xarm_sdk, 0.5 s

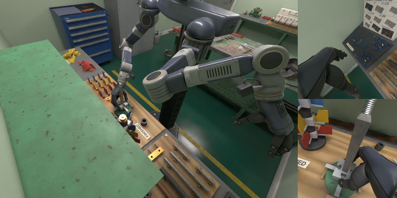R 401 35 87, -7 43 -90, 98 18 1, 50, tips 15 13 125, 23 78 126, 5 78 125, -10 43 56, -22 42 51. L 179 620 423, 0 0 -100, 2 -100 0, 96, tips 15 12 123, 21 -106 124, 4 -106 125, -13 -107 122, -28 -104 102. Base. Camera 584 617 791, -38 -56 -74, -86 50 7
right.set_servo_cartesian([401.3, 35.2, 86.8, 179.6, -25.6, 100.6])
right.set_gripper_position(444)
right.move_thumb(15.3, 13.0, 124.5)
right.move_index(23.3, 78.0, 125.8)
right.move_middle(5.4, 78.3, 125.5)
right.move_ring(-10.3, 42.8, 56.0)
right.move_little(-21.9, 41.8, 50.6)
left.set_servo_cartesian([179.3, 620.1, 422.8, 179.9, 0.2, 1.2])
left.set_gripper_position(850)
left.move_thumb(15.1, 12.0, 123.1)
left.move_index(21.1, -105.7, 124.2)
left.move_middle(4.0, -106.2, 125.3)
left.move_ring(-12.5, -106.9, 121.5)
left.move_little(-28.1, -104.4, 102.2)
base.move(0.0, 0.0, 0.0)

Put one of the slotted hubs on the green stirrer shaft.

right.set_servo_cartesian([401.4, 34.9, 82.7, 179.7, -25.6, 100.4])
right.set_gripper_position(324)
right.move_thumb(14.6, 13.0, 124.5)
right.move_index(22.4, 78.0, 125.8)
right.move_middle(5.6, 78.2, 126.4)
right.move_ring(-10.6, 42.3, 55.7)
right.move_little(-21.5, 41.8, 50.5)
left.set_servo_cartesian([179.0, 620.1, 422.9, 179.9, 0.2, 1.2])
base.move(0.1, 0.0, 0.0)
